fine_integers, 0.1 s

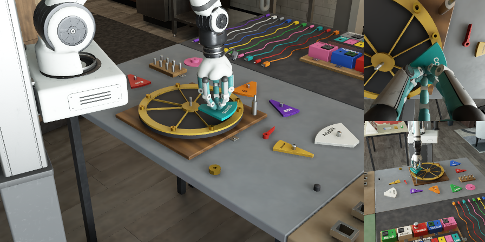R 469 14 91, 3 -7 -100, -49 -87 5, 7, tips 0 -10 147, 11 -4 146, 7 10 147, -7 9 147, -11 -3 146. Base. Camera -122 -1047 725, 36 79 -50, 91 -42 -2
46919,1438,9058,29782,-7784,769,708,0,-1046,14677,1134,-353,14642,713,1012,14674,-712,939,14690,-1071,-308,14639,0,0,0

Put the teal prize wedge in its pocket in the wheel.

46908,3755,8173,28619,-11371,907,0,0,549,13681,-471,146,13634,-566,-691,13371,531,-709,13418,430,-1,13733,1,2,0
